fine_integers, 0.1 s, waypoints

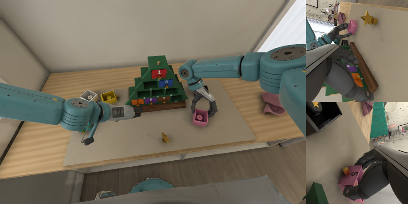R 438 -277 801, -44 17 -88, -36 -93 0, 55, tips 15 13 124, 21 83 126, 4 84 125. L 435 68 857, 52 -2 -85, -1 100 -3, 76, tips 15 -1 124, 22 -92 126, 4 -92 125. Base. Camera 157 -8 1312, 59 -7 -81, -12 -99 0
43754,-27684,80128,-29178,5353,7241,5532,1530,1328,12444,2089,8330,12558,429,8391,12535,43505,6842,85718,-288,25964,-290,7594,1480,-131,12446,2158,-9205,12565,401,-9244,12547,0,0,0

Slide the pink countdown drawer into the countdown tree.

43758,-27701,80117,-29188,5346,7209,3717,1733,4573,11741,2018,6210,12259,428,7242,12335,43526,6830,85657,-286,25961,-292,7614,1488,-164,12449,2154,-9226,12563,395,-9228,12549,7,44,-6
